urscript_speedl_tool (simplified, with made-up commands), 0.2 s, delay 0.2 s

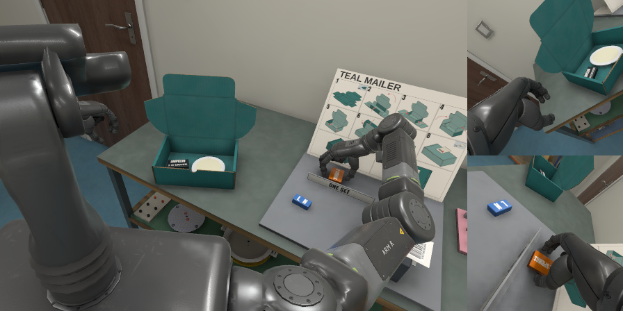R 344 610 642, 0 100 0, -89 0 45, 56, tips 15 12 124, 24 83 125, 6 84 125, -10 40 66, -21 39 59. L -360 488 661, 9 98 15, -49 18 -85, 32, tips 15 -23 125, 24 -70 125, 6 -70 126, -10 -40 66, -21 -39 59. Base. Camera 1441, 2 65 76, 100 -3 0

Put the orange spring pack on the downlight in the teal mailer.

right: speedl(in_tool([0.000, 0.000, 0.000, 0.00, 0.00, 0.00]), a=5)
right: rq_move(115)
right: set_thumb([0.000, -0.002, 0.000])
right: set_index([0.000, -0.003, 0.000])
right: set_middle([0.000, -0.012, 0.000])
right: set_ring([0.000, 0.000, -0.001])
right: set_little([0.000, 0.005, -0.002])
left: speedl(in_tool([0.000, 0.000, 0.000, 0.00, 0.00, 0.00]), a=5)
left: rq_move(170)
left: set_thumb([0.000, 0.000, 0.000])
left: set_index([0.000, 0.000, 0.000])
left: set_middle([0.000, 0.000, 0.000])
left: set_ring([0.000, 0.000, 0.000])
left: set_little([0.000, 0.000, 0.000])
set_base([0.000, 0.000, 0.00])
